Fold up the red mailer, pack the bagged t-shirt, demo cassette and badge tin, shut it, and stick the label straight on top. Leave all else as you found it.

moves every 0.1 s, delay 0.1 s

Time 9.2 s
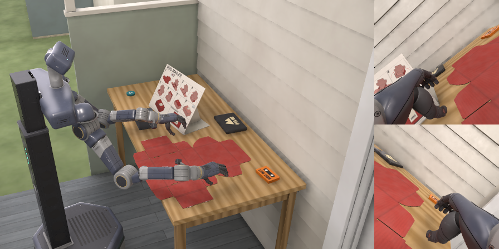C532 R536812626543586527574450545056t515511624i521582626m504582625r488582622l473583610e429808623 L491812732548587513416550477056t515489624i521418626m504418625r488417622l473417610e381809758

R499499500t501518498i500491499m500496499r500495500l500498499 Lt501482497i500509499m500504499r500505500l500502499
Rt500503500i500496500m500495500r500497500l500499500 Lt500497500i500504500m500504500r500503500l500501500
Rt500502500m500495500 Lt500499500
Rt500503500i500497500m500499500 Lt500497500i500504500m500501500
R499503500t500499500i500500499m500499500 L499503499t500502500i500499500m500501500
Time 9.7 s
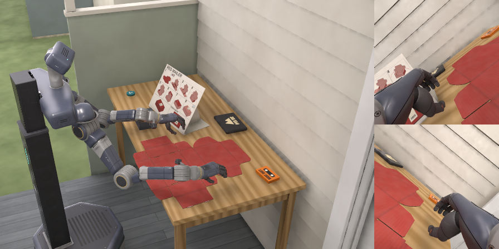C532 R536812626543586527574450545039t515520624i521574626m504575625r488575622l472577609e429808623 L491812732548587513416550477040t515480624i521426626m504425625r488425622l472423609e380809758

R499511498i500501500 L499511498i500499500
R499517497i500502500 L499517497
R499518496t500498500 L499519497
R498516497 L499517497
R498513499 L499513499
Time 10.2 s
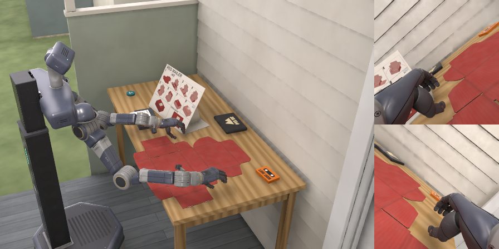C532 R536819624543586527574450545040t515520624i521574625m504574625r488575622l473577609e428809624 L491820730548587513416550477040t515481624i521426626m504425625r488425622l473423609e379811757

R498510500 L498510500
R498509501 L498509500
R498507500 L498508500
hold
Lt500502501
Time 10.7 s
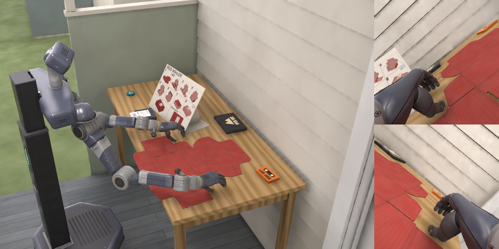C532 R535824624543586527573449545038t515522624i521574625m504574625r488575622l473577609e427810625 L490824730548586513417550477038t515478623i521426626m504425625r488425622l473423609e377812756

Rt500496501 Lt500503501
Lt500504502
R497502500t499495501 L497503500t500505501
R491502497 L492503497
R483502491t500494501 L486503492500501500500t500507501
R476501486500501500500t500492501 L481502488t500509501e491507501
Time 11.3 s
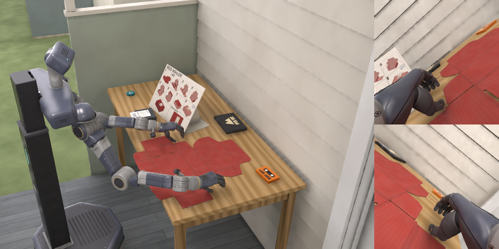C532 R533824623543586526574449545036t515524624i521574625m504574625r488575622l473577609e426811625 L488824729548587513416550477035t515475624i521426626m504425625r488425622l473423609e376813756

R473501483500502500500t500491501 L479502486500501500500t500511501
R473501482500502500500t500490501 L479502484500502500500t501511501
R474502482500502501500 L480502484500502501500t501512501
R474502482t499490501 L480503485500502501500
R475502484500501501500t499490501 L481504485t501511501
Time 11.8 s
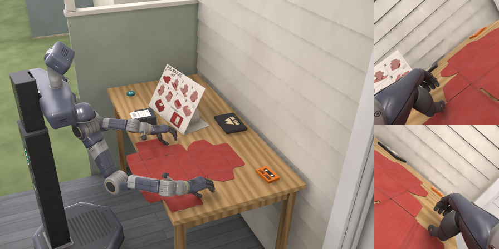C532 R520824614544586525575449542037t516522624i521574625m504574625r488575622l473577609e417817624 L478824721549586512416550480038t515479624i521426626m504425625r488425622l473423609e371817755

R478502486t499489501e486506497 L483504487500501501500t501511501
R484503490500501500500 L488504490
R492503495 Lt501512501
R500498500500500501500 L500499499
R505489503t499489500 L505490502
